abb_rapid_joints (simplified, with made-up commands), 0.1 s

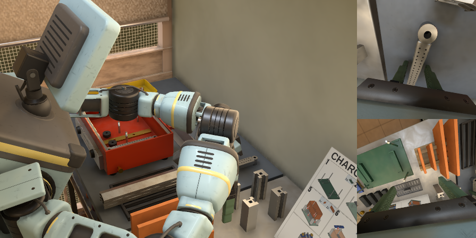R joints 130 56 -70 104 -78 115 -129, 477 -319 242, 0 0 -100, 0 100 0, 110. L joints 116 -5 -88 35 73 -75 46, 718 29 27, 28 2 -96, -9 100 -1, 43. Torso joints 344. Base. Camera 107 -1007 943, 32 79 -53, 93 -37 0
T_ROB_R: MoveAbsJ [129.6,56.4,-69.8,103.7,-78.4,114.9,-129.3], v10, fine, tool0;
T_ROB_R: g_MoveTo 110.0;
T_ROB_L: MoveAbsJ [115.9,-4.6,-87.5,34.5,73.0,-75.4,46.2], v10, fine, tool0;
T_ROB_L: g_MoveTo 42.9;
Set_torso [344.1];
Set_base [0.0,0.0,0.0];

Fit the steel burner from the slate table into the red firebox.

T_ROB_L: MoveAbsJ [115.6,-4.6,-87.5,34.4,72.8,-75.1,46.2], v30, fine, tool0;
Set_base [-0.1,0.0,0.0];
